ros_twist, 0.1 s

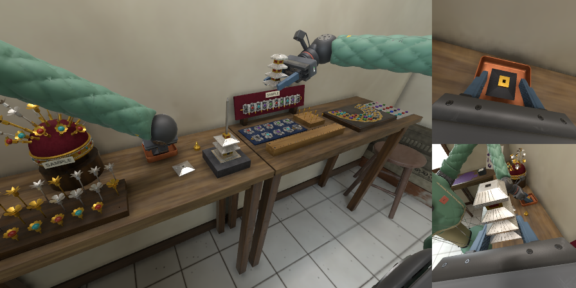R 615 -468 1066, -1 91 -42, 100 1 0, 53. L 788 -96 826, 72 3 -70, 4 -100 0, 68. Camera 141 -44 1238, 76 -35 -55, -42 -91 0

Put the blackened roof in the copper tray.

right_twist: {linear: {x: 0.000, y: 0.000, z: 0.000}, angular: {x: 0.00, y: 0.00, z: 0.00}}
right_gripper: {position: 0.043}
left_twist: {linear: {x: -0.012, y: -0.001, z: 0.176}, angular: {x: 0.00, y: 0.01, z: 0.04}}
left_gripper: {position: 0.068}
